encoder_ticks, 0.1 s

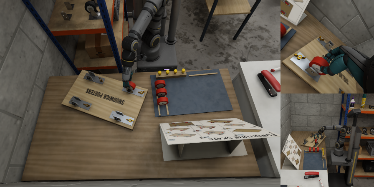R joints 50 -20 21 126 18 37 -18, 395 -132 118, -1 0 -100, 93 -36 -1, 19, tips 13 23 104, 21 54 105, 5 54 105. Torso joints 410. Base. Camera 842 -33 890, -44 -4 -90, 1 100 -5
2616,1825,2288,3482,2255,2470,1847,19,13,23,104,21,54,105,5,54,105,410,0,0,2048

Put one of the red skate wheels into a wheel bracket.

2609,1836,2289,3514,2260,2427,1839,4,15,41,98,19,45,102,4,45,101,410,0,0,2048
